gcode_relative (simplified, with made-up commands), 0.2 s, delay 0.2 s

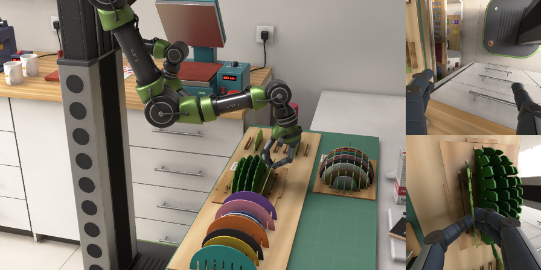R 524 -84 95, -33 0 -95, -95 0 33, 0, tips 0 -7 144, 12 7 146, -12 7 146. L 110 222 111, 31 0 -95, -95 0 -31, 126, tips 0 75 145, 12 -74 147, -12 -74 147. Base. Camera 768 -1591 859, -27 87 -40, 96 29 -2

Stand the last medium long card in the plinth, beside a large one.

T1 G91 G1 X-4.6 Y-0.4 Z-0.5
